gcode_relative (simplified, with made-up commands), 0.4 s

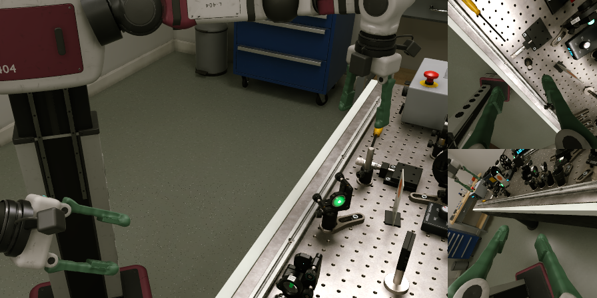R 527 98 116, -11 85 -51, 56 -37 -74, 50. L 338 590 159, 0 0 -100, 93 36 0, 70. Camera 1044 104 582, -81 24 -53, 28 96 1

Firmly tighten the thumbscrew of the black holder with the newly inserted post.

M2
